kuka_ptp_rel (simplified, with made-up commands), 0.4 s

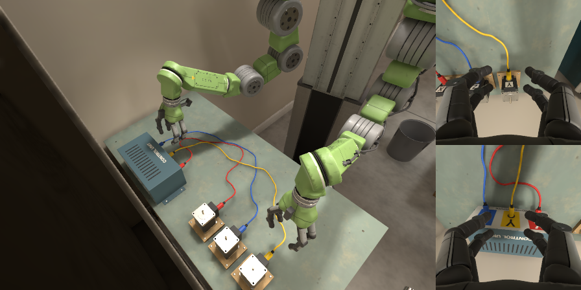R joints 27 -17 75 63 130 134 20, 488 -406 147, 22 -11 -97, 14 99 -9, 57, tips 18 -36 147, 18 36 146, -18 37 146, -18 -36 146. L joints -8 -4 62 63 130 134 31, 569 128 139, 24 -3 -97, 29 96 4, 56, tips 18 36 147, 18 -36 147, -18 -36 146, -18 37 146. Torso joints 752. Base. Camera 844 163 814, -48 -44 -76, -60 79 -8

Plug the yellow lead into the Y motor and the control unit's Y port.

R: PTP_REL {A1 -0.19, A2 -10.93, A3 8.20, A4 10.40, A5 2.96, A6 -5.75, A7 5.33}
R: GRIP(56.0)
L: PTP_REL {A1 0.69, A2 -17.92, A3 3.91, A4 22.80, A5 3.42, A6 -4.52, A7 3.24}
SET_torso({t1 -3.2})
